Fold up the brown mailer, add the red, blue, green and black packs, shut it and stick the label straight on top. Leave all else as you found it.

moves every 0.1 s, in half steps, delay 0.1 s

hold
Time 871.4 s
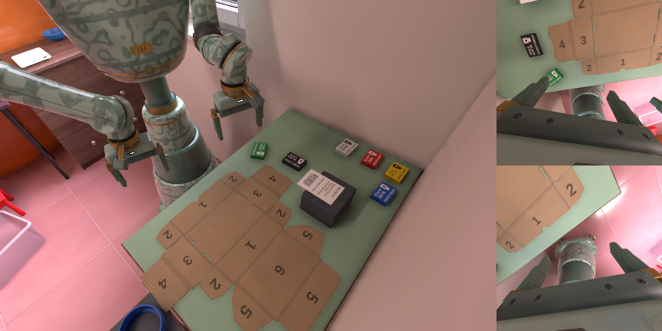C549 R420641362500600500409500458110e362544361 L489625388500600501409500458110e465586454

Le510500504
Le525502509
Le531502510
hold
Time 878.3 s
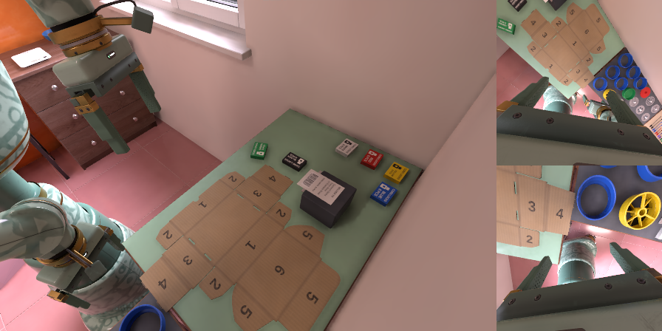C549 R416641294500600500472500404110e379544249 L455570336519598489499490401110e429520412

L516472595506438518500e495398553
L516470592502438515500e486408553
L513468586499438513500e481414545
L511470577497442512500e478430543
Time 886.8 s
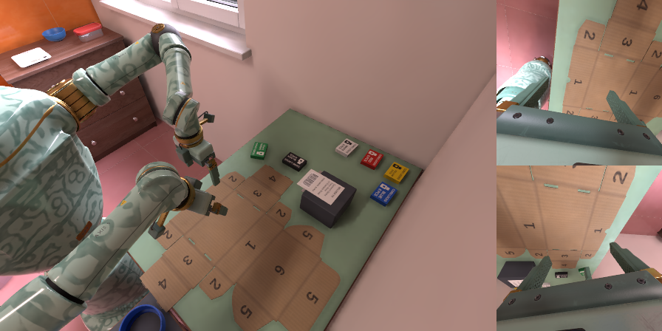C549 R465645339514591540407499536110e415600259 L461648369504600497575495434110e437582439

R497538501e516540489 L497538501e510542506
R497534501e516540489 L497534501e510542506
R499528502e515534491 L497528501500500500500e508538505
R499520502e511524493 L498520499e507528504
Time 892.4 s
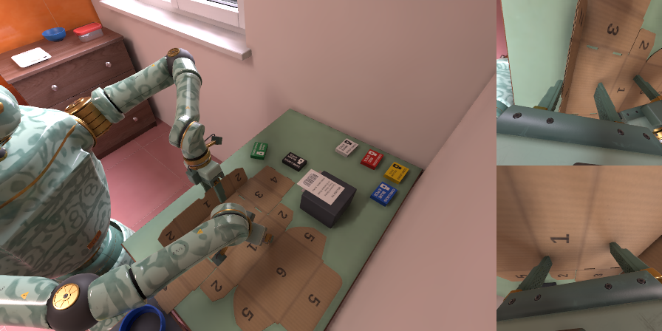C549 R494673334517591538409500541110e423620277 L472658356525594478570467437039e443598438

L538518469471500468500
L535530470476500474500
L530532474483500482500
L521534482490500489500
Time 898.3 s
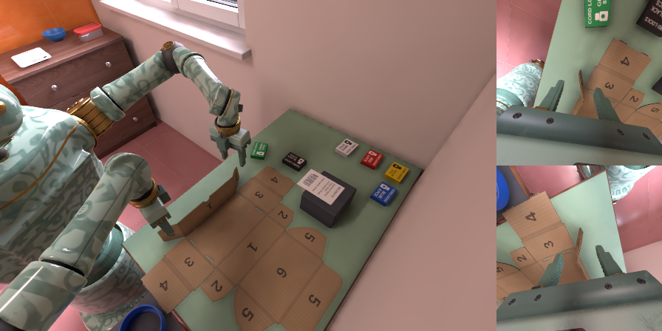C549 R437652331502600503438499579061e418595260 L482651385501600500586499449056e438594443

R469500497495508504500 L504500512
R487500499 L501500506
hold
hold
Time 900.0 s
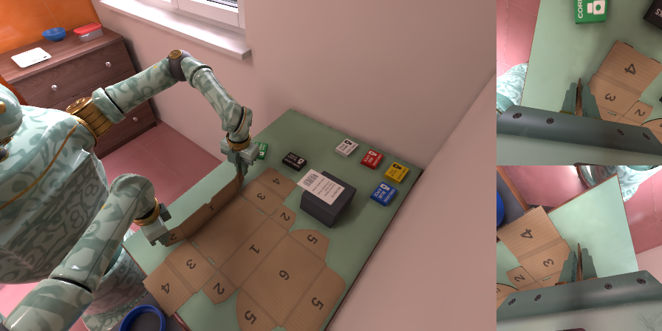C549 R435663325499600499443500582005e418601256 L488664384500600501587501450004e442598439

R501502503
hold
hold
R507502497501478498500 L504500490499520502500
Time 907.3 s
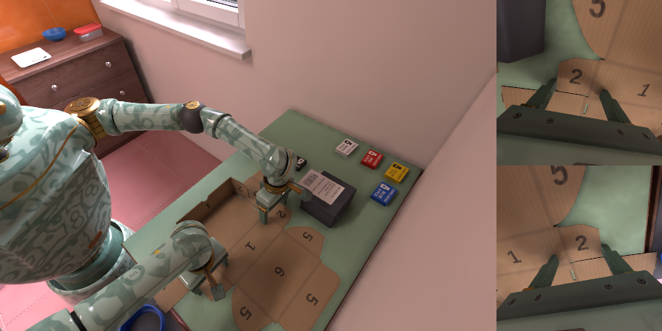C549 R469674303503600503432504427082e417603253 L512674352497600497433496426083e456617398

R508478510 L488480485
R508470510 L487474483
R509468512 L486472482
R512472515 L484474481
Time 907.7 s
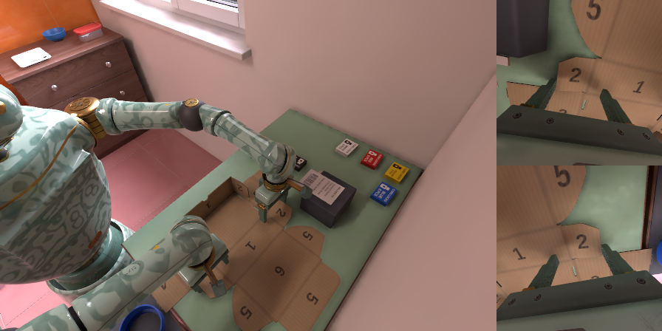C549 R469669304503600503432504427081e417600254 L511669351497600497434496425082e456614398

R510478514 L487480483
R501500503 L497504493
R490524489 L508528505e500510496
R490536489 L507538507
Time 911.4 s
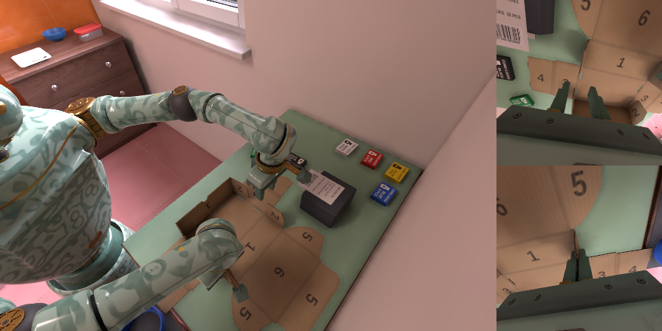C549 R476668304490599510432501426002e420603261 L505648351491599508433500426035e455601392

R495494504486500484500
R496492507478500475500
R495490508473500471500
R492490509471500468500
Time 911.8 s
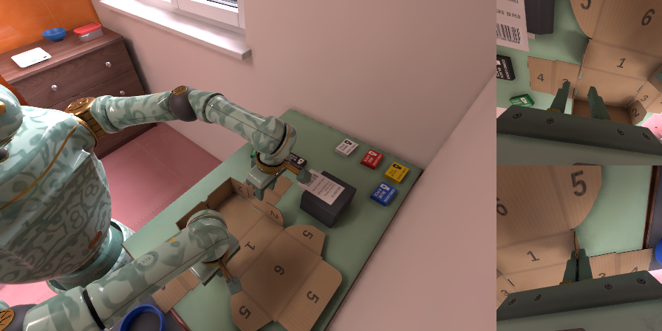C549 R475666305502600499432501427002e419598261 L505648351491599508433500426035e455602392

R489490510469498467500
R488490511468498464500
R488492511467500465500
R488494511467500465500
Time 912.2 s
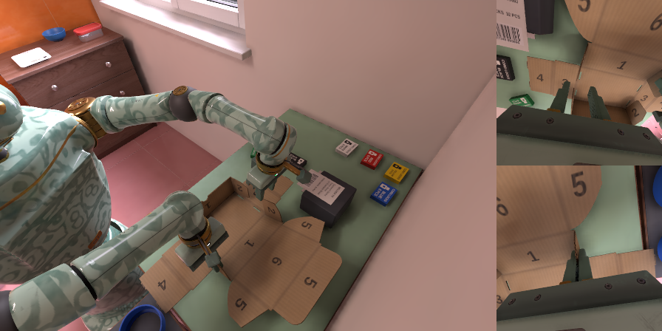C549 R473664307526594477432501426002e418590266 L505648351491599508433500426035e455602392

R488494511467500465500
R486496510471498468500
R488498509473500471500e499486558
R490498508477500476500e501494552
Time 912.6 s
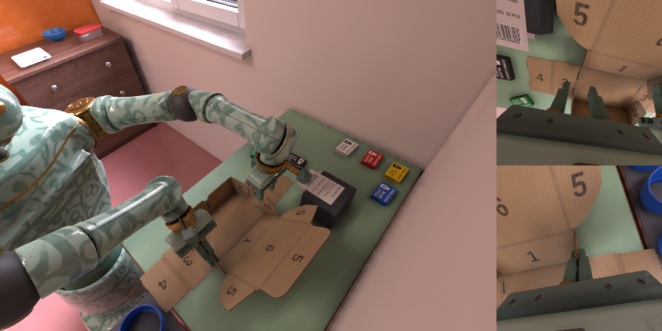C549 R471663309547578458433501426002e417585277 L505648351491599508433500426035e455601392

R494498506484500483500
R496500502492500490500
hold
R498498499498500499500
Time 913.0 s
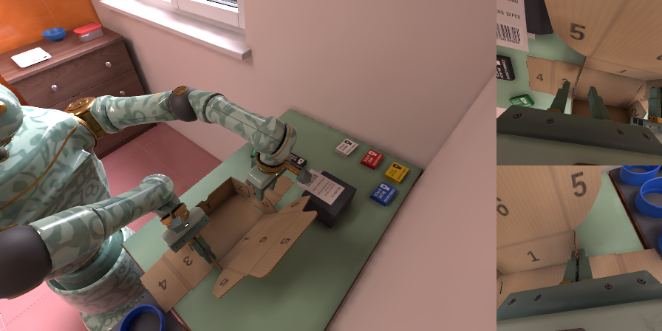C549 R470663310554569451433501426002e417584282 L505648351491599508433500426035e455601392

hold
L500502500
L497520501502500501500
R500500500 L497542501502500504497
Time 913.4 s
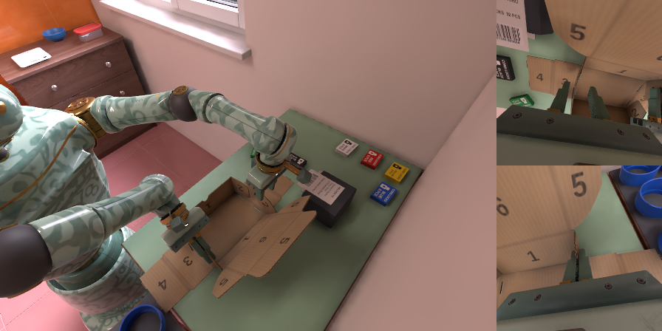C549 R470663310554569451433501426002e417584282 L506648351491599508433500425035e455602392

L494560501502500504500
L492568502503500502500e505530508
L491560504502500501500e504524512
L492544502
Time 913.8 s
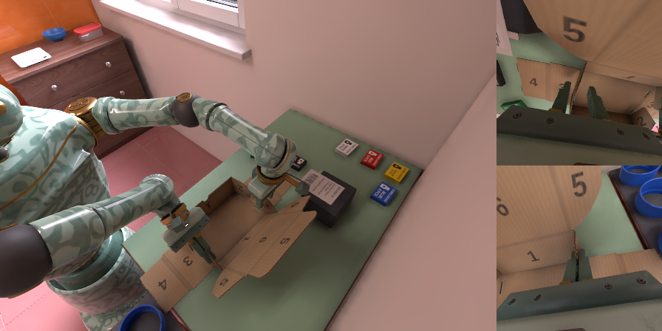C549 R470663310554569451432501426002e417584282 L504661352488599511433500425032e456608393

L494522501
L497506501500500500497
L500498500500500500497
L498498499500500500471
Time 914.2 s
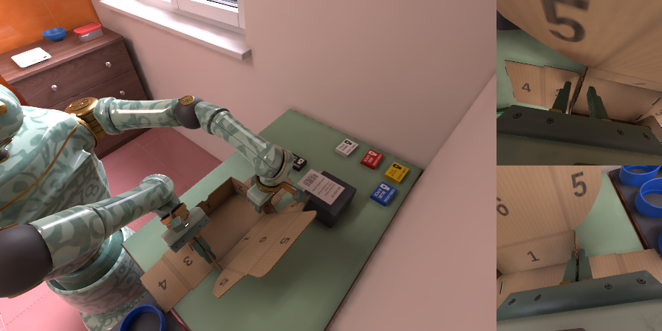C549 R470663310554569451432501426002e417584282 L504665352488599510433500426029e456610394

hold
hold
hold
hold
hold
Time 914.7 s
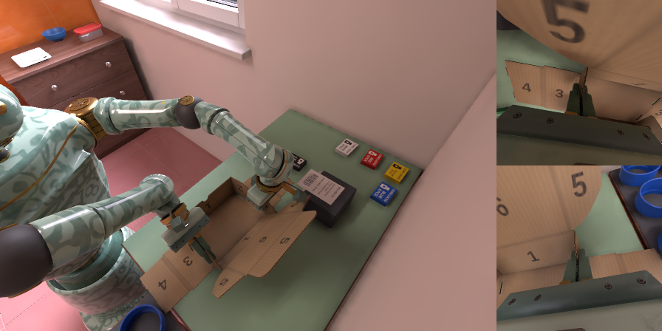C549 R470663310554569451432501426002e417584282 L504665352488599510433500425002e456610394

R500498500498500499524
hold
hold
R497500501
R492494505 L500500500498500499500
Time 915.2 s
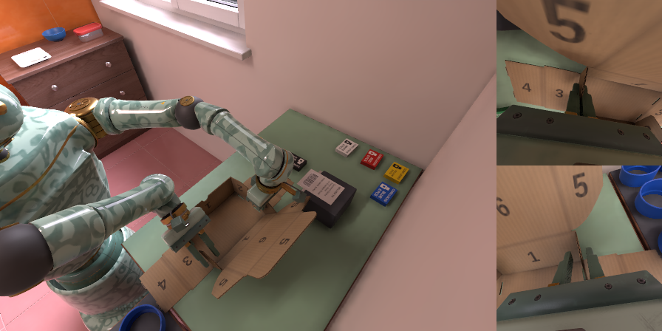C549 R470663310554568451432500426026e417584283 L504665352488599511433500426002e456610394

R483482513
R475468522 L499500502494500494500
R469460528 L496502502489500488500
R459456512508498505500 L492504505480500478500
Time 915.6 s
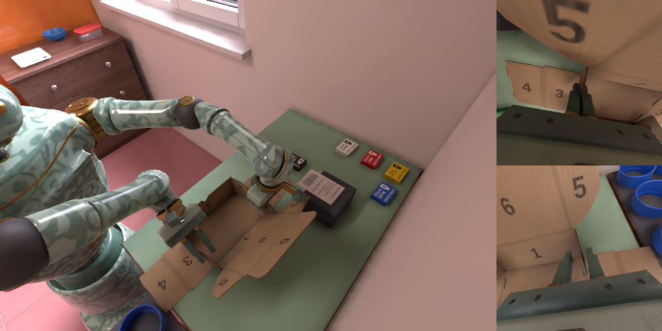C549 R466659313554568451432501426026e415580285 L504665352490599509433500426002e456610398

R446454481524498515500 L487506506475500472500
R435450450539498524497 L486508508471500468500
R425444435546496529500 L487508506467500465500
R417448429549496528500 L489510507467500465500
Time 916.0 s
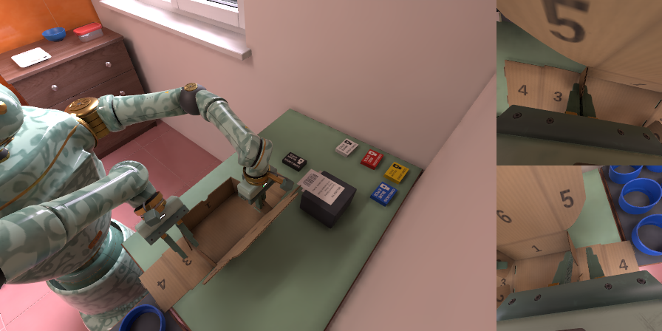C549 R455649308547582466434507426023e408574260 L502667353511599491433500426002e453613420

R413462424549496528500 L490510508470500469500
R416494424539496524500 L491508506475500472500
R427532428527498517500 L493506503480500478500
R441550440515500510497 L496504502483500489500
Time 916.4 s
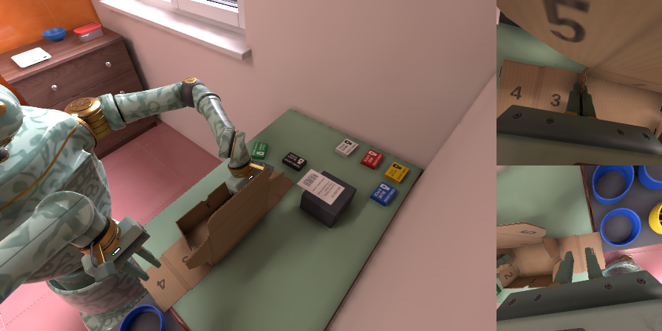C549 R437644294533594495434519427023e391581228 L500668355531591472433500426002e447619434

R458548455508500505500 L501502503485500502500
R473532471505500503500 L502500504483500513500
L503500507477500521500
R497502498 L505500508474500524500
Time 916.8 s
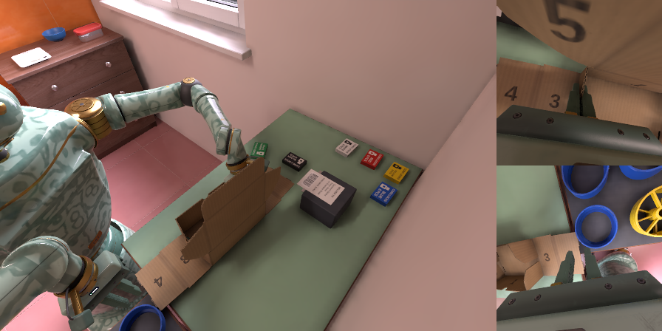C549 R430653285530596502434522428020e384588220 L500669355528588462433489426002e445622437

L506500506474500524500
L504498505477500518500
L503498502482500514500
L502498501488498509500
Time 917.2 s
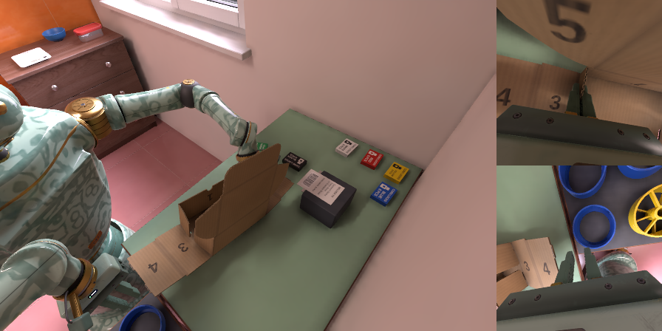C549 R430653285529596501434521428020e385587220 L501669356515583447436467430002e444624439

hold
hold
hold
R511502512510498492500
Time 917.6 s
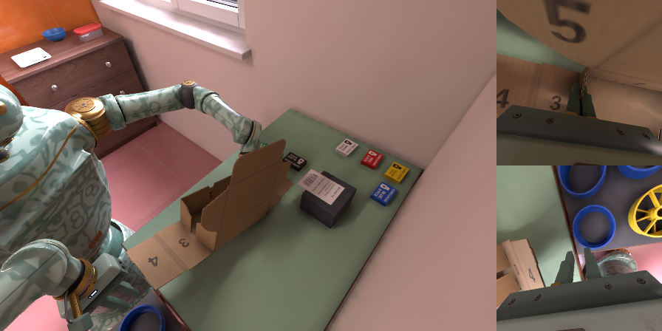C549 R430653285529596501434521428020e385587220 L501669357513582444438463431002e444625439

R525506528521498482500
R533508537528500475500
R537508542529500473500
R537506542531498472500 L498498499504500498500
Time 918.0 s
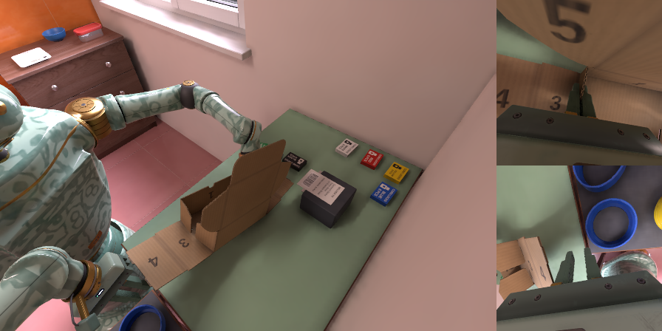C549 R436654292543589517439542433020e385595217 L501669356513582444438463431002e444625439

R535504538528498475500 L497500498510500492500
R532496536517500484500 L493502496516500486500
R530490535505500496500 L493502496518500483500
R528488534495500504500 L493502496522500480500e508480491
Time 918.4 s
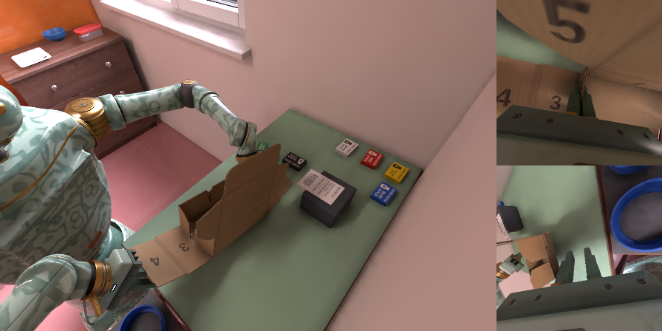C549 R443654299553581527445557439020e388600218 L501669356521586453435476428002e445623438

R528490531490500508500 L494504494524500480500
R528492531485500512500 L494504494523500482500
R528494531481500516500 L496504495521500482500
R526494530477500518500 L498504496517502487500
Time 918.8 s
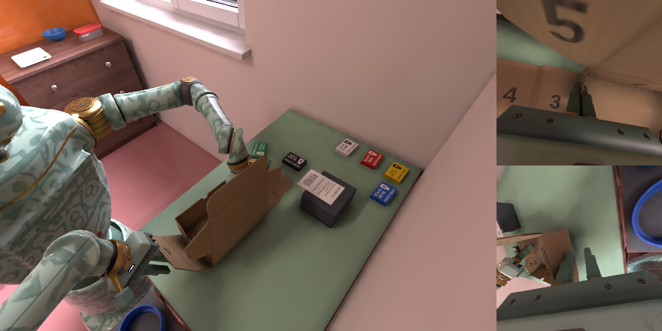C549 R449653306545587519440545434020e399594229 L500669355532589467434496425002e446619436

R525496528475500522508 L497504498514502490500
R524498526472500525500
R524500526469500528514
R523498528475500522500
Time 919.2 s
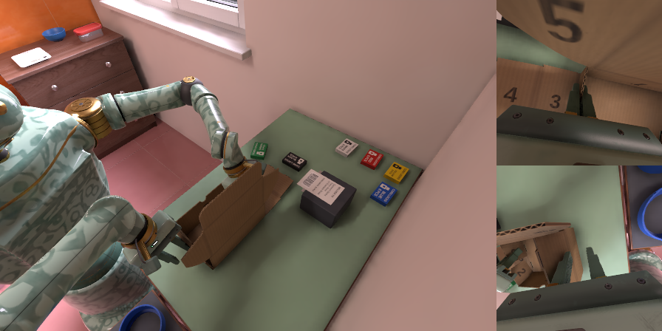C549 R454652311528596501434520427042e409586247 L500669354535589471434501425002e447619435

R524498529482500514500
R529500530486500508503
R533502530485500505500
R531514526486500500500
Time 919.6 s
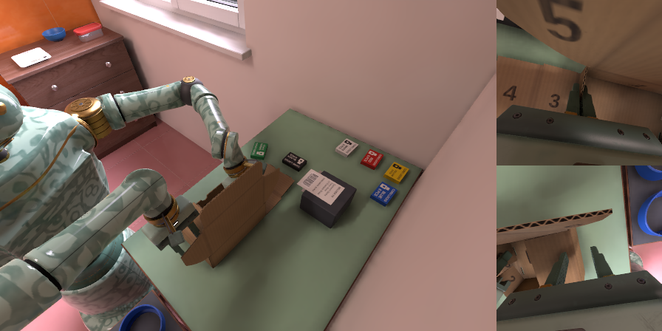C549 R460652317519598488433504426043e415584262 L500669355535589471434502425002e447619435

R529524518485500493500
R520534505486500489500 L497504498
R515540495486500484500
R514546490484500483500
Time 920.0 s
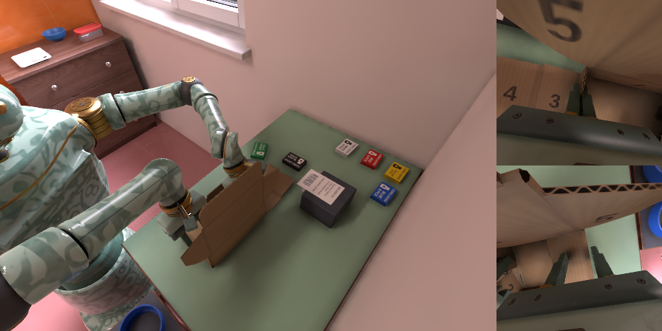C549 R464658319525594478433500426044e417585271 L500669355535589471434502425002e447619435

R513548487484500483500
R510544487486500484497
R507540488489500484500
R501528487493500489491
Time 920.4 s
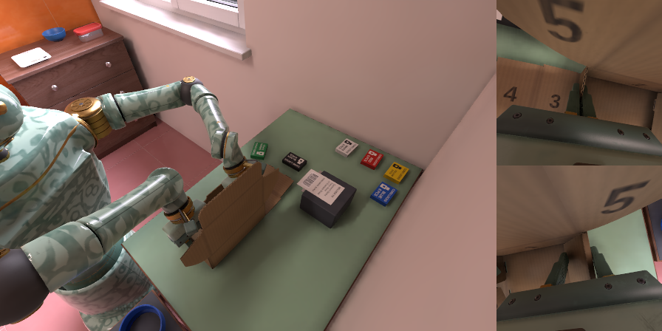C549 R466667317535588468433500426042e419588275 L499669354535589471434501425002e447619435

R495518485496500495490
R495510485498500499490
R492502486500500500481
R494498491
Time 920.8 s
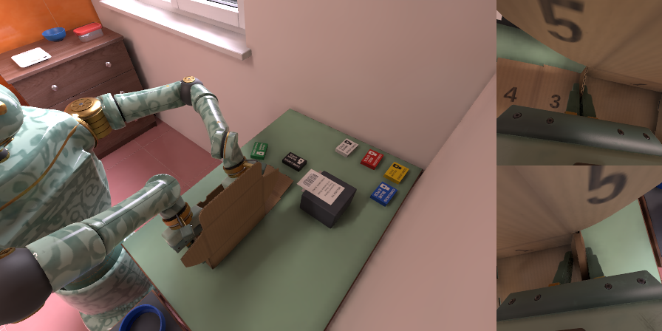C549 R465669314537587466433500426016e419588274 L500669355535589471434501425002e447619435

R498494496500498500492
R498492499500498500492
R502490501
hold
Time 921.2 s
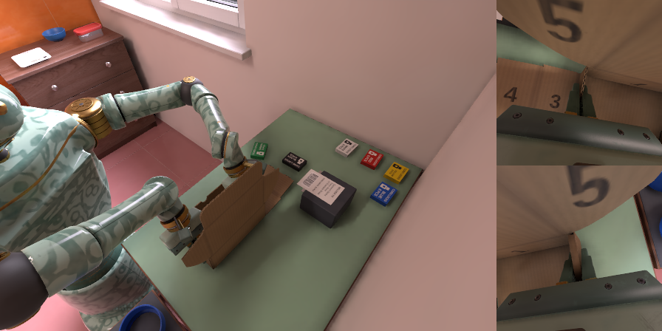C549 R465668313537587467433500426010e418588273 L500669354535589470434501425002e447619435

hold
hold
R501502503
R501508503
R499512502
